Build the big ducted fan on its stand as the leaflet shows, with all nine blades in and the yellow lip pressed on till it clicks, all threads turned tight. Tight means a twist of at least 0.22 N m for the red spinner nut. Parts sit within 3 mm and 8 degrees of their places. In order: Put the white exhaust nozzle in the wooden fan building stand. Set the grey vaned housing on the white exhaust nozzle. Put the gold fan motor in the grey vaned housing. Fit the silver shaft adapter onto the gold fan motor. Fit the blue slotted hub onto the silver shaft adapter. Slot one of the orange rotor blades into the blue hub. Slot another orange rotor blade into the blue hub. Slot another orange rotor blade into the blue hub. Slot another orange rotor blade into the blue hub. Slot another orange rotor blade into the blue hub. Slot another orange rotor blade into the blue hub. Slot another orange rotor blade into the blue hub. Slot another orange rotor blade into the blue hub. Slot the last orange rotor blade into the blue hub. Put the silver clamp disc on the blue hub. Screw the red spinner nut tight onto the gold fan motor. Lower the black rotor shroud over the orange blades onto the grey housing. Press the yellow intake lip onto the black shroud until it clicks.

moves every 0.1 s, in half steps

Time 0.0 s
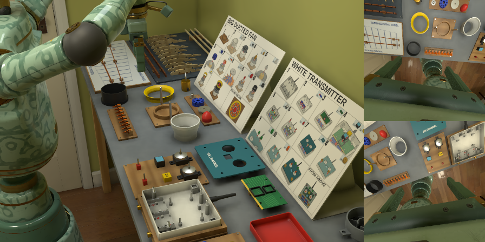C529 R465631571500600500517500401110e444591502 L444630662500600500517500401110e397590713

hold
R503506492500524500500 L496516502
R509514482500562500500 L495540507
R515522475500590500500 L493568512
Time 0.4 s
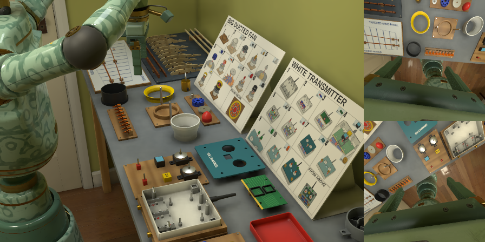C529 R466633568500600500488500401110e444592501 L444636663499600500517500401110e397593715

R518524473500600500500 L492592515
R517524472500602500500 L488604517
R517524472499600498500 L489606519
R516524472499600498500 L488606517499500498500
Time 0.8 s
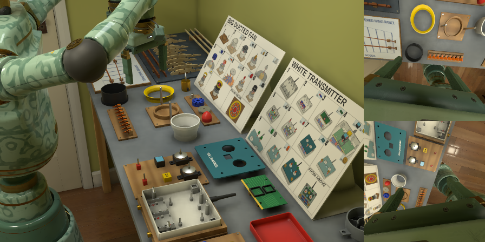C529 R471639562500600500423500436110e445598497 L441658666499600500517500401110e395605720

R516524472500600500500 L488606517
R517524472500600500500 L488604517
R517524472499602498500e501532484 L489602519
R516524472499602498500e500534482 L490584516
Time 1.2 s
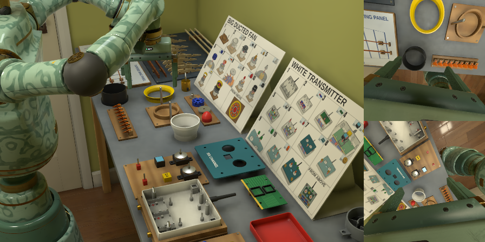C529 R474644556500600500400500506110e444604493 L439681670499600500517500401110e392618724

R516526472500600500500e499532485 L492560511e493520503
R517524472500600500500e497530486 L495532504e492520506
R517524472499602498500 L498512501
R517524472499600498500
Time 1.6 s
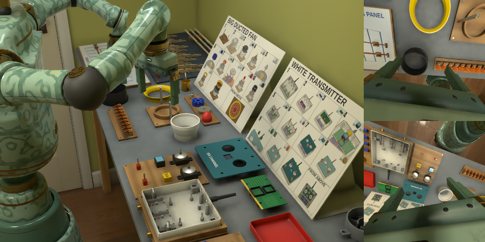C529 R478649551500600500431500573110e444611489 L438687671500600500517500401110e391623725

R517524472500602500500
R517524472500602500500
R517524472499600498500
R516526472499600498500
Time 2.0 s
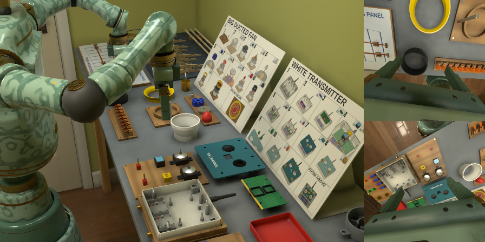C529 R482655545500600500500500600110e443617487 L438687671500600500517500401110e391623725

R516524472500602500500
R517524472500600500500
R517524472499602498500
R516524472499602498500
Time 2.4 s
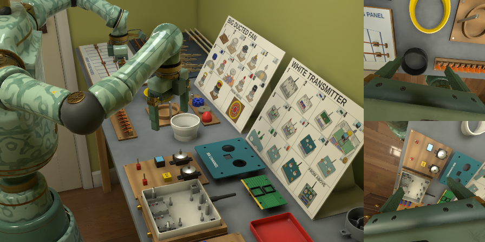C529 R486660539500600500568500573110e442623485 L438687671500600500517500401110e391623725

R516524472500600500500
R517524472500600500500
R518524473499600498500e496514495
R517526472499600498500e496512495
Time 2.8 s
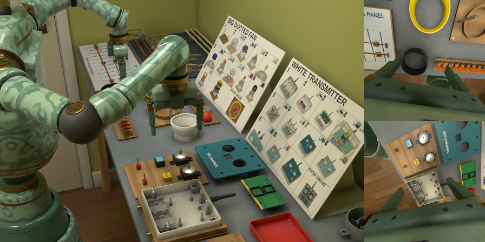C529 R490665533500600500600500507110e441628483 L438687671500600500517500401110e391623725

R516524472499600498500e496518497
R516522472500596500500e496514495
R514520478500586500500e496510495
R510512484499558498500
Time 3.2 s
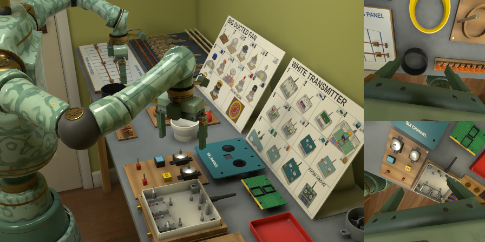C529 R494670528500600500583500444110e440631482 L438687671500600500517500401110e391623725

R503506492499526498500
hold
hold
hold
B501498500
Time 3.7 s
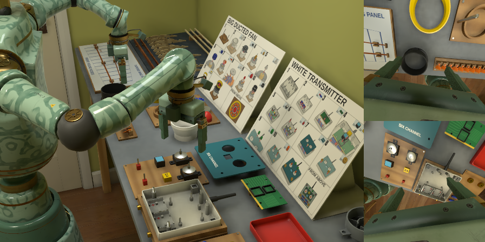C529 R494671527500600499580499440110e439632482 L438687671500600500517500401110e391623725

B503495501
B506489503
B510483504
B513478505
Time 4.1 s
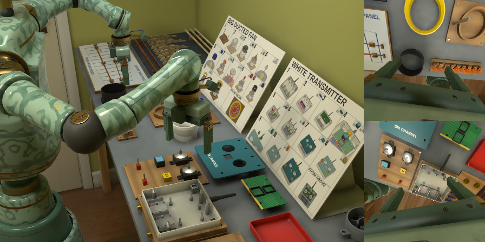C529 R498670523500600499580499441110e443632479 L441687667500600500518500402110e393623721

B516473506
B518469507
B521464508
B523461509
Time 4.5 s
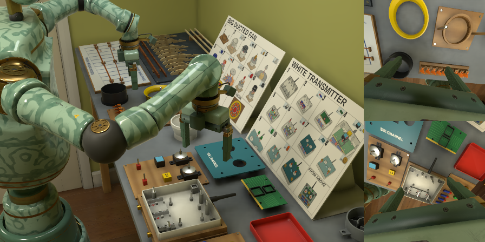C529 R510670514500600499582499442110e455632469 L450687656500600500520500402110e400623710

B524458509
B526454510
B528453511
B529452511
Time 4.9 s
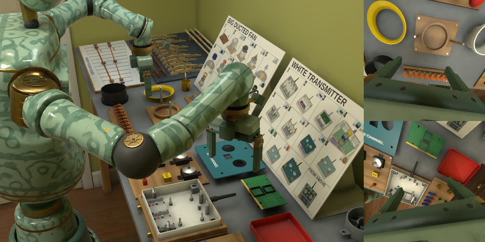C529 R527671502500600500583499445110e473632455 L462687642500600500523500403110e411623695

B528452510
B528451511
B528452511
B527454510
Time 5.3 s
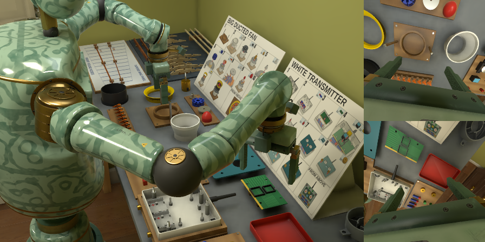C529 R545671489500600500585499448110e492632441 L476687627500600500526500403110e423623678

B526456510
B524459509
B522462508
B520466508
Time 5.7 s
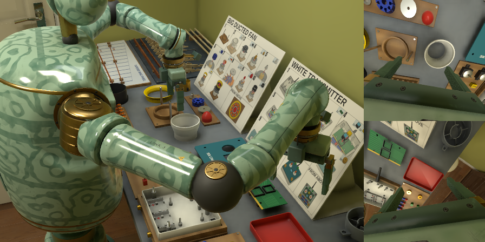C529 R560671479500600500586500450110e510632429 L488687615500600500529500404110e434623664

B517470507
B515474506
B512480504
R498498501 B508486503
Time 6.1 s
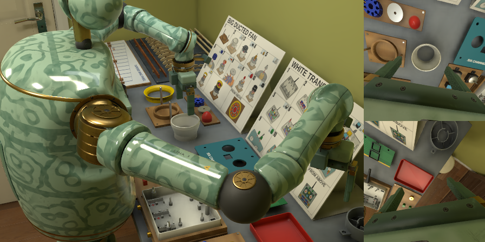C529 R570671473500600500587500451110e521632422 L495687608500600500530500405110e440623656

B505491502
hold
hold
hold
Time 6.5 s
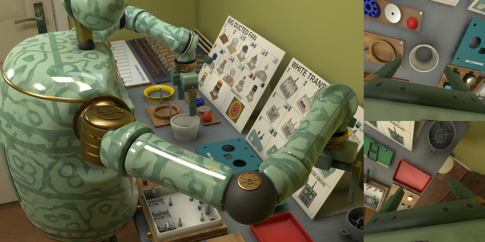C529 R571670473500600500587499451110e523632420 L496687607500600500530500405110e442623654

L492510497
L487522495500498500500
L490534498
L496540500
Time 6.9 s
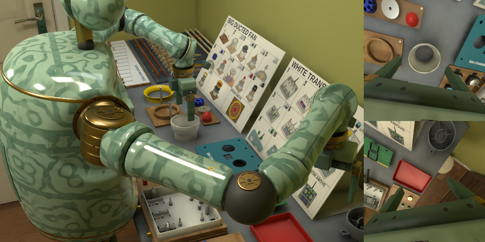C529 R571670473500600500587499451110e523632420 L494692607500600500531500405110e441625654

L497544499
L500542500
L500538500
L500528500
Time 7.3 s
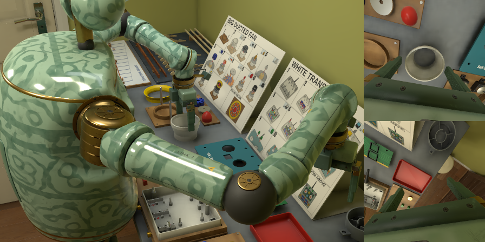C529 R571671473500600500587499451110e523632420 L494701607500600500531500405110e442629654

L499516498
hold
hold
L498498501
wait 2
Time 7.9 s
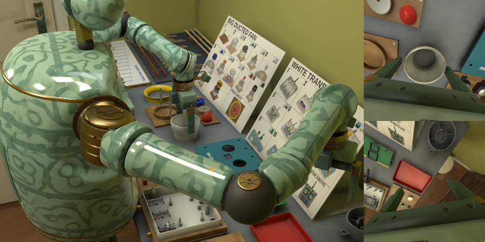C529 R571671473500600500587499451110e523632420 L494702607500600500531500405110e442630654

L500500500500500500479
hold
hold
hold
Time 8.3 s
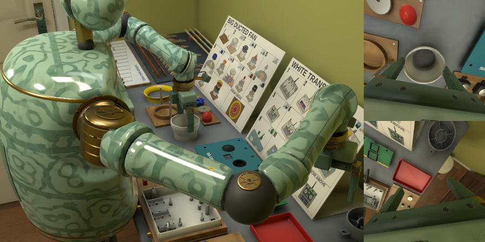C529 R571671473500600500587499451110e523632420 L494702607500600500531500405094e442630654

L498484501500498500500
L496460506500496500494
L491432513500492500500
L486412522500486500500
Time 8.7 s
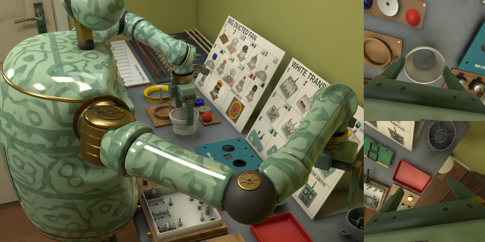C529 R571671473500600500587499451110e523632420 L493694608500600500534500406094e440626655

L482410531500480500500
L480420541501474502500
L477440549501470502500
L473464555501466502500
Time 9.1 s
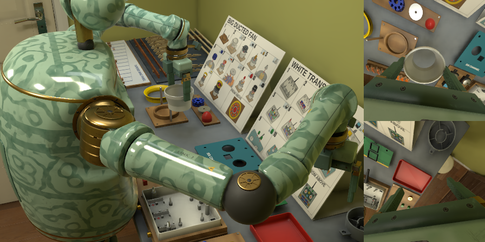C529 R571671473500600500587500451110e523632420 L489678616501600500550500414094e429620656

L471482559500462500500
L471492559500462500500
L472498558501462502500
L472500558501462502500
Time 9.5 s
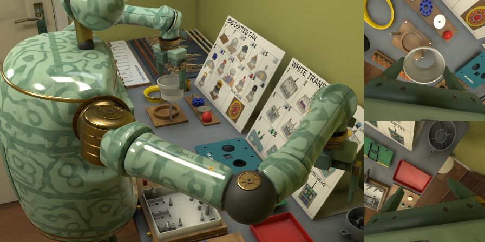C529 R571670473500600500587499451110e523632420 L483676629500600500572500431094e417622657

L472502556500464500500
L473506555500466500500
L479516544500472500500
L486532527502484499500
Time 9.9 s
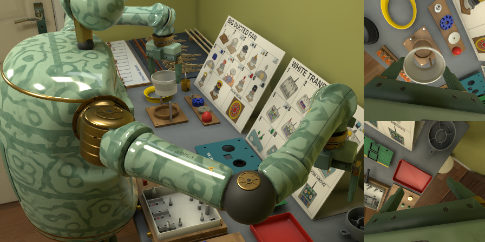C529 R571670473500600500587499451110e523632420 L478678640500600499587500451094e408624656

L493548512502492499500
L497560504
L500560500
L500552500
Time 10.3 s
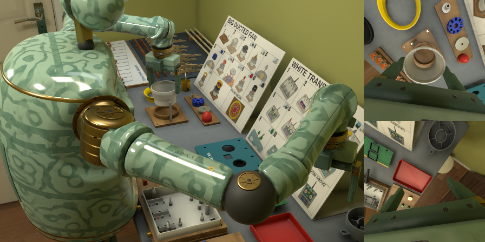C529 R571671473500600500587499451110e523632420 L477689642500600500589500454094e407625655

L500534500
L499514498
hold
hold
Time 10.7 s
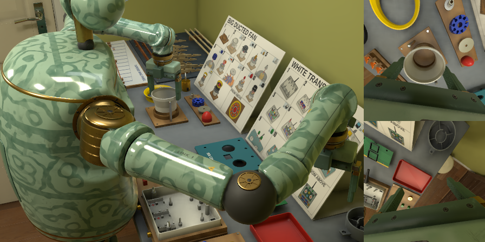C529 R571671473500600499587499451110e523632420 L477694641500600500589500454094e407626656

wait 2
L500502500500498500500
L500506500500496500500
L500510500500494500500
L499510498500494500500
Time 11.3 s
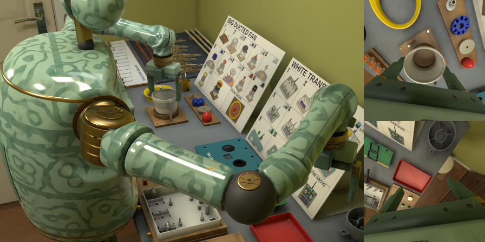C529 R571671473500600499587499451110e523632420 L477696641500600500590500457094e408626656

L499510498
L500508500
L500508500
L498508501
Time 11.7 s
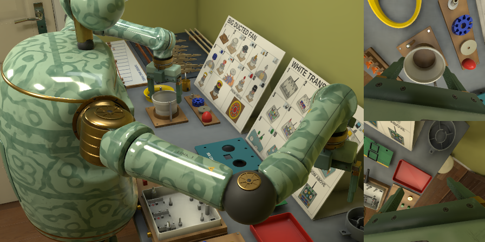C529 R571670473500600500587499451110e523631420 L477697641500600500591500458094e408626656

L498512501
L500510500
L500508500
L500506500
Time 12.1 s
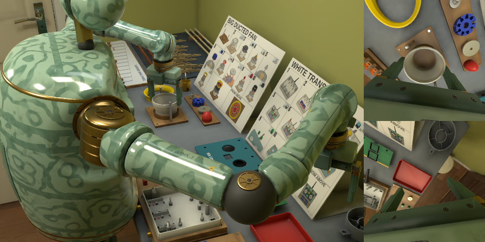C529 R571671473500600500587499451110e523632420 L477700641500600500591500457094e409626656

hold
hold
L500500500
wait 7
L500500500500500500514
hold
